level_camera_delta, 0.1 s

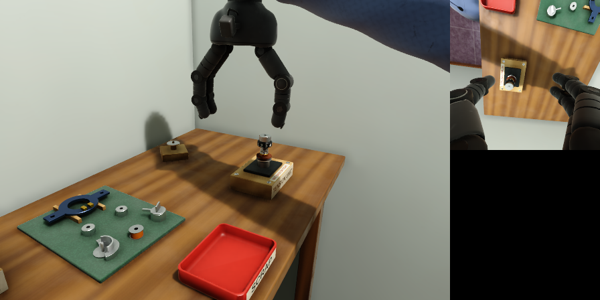R 27 138 543, -2 100 3, -91 -3 41, 113, tips 0 -71 177, 15 64 178, -15 64 178. Base. Camera 289, 0 37 93, 100 -1 0

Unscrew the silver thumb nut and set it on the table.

R504501501499529500482t500508500i500488500m500488500
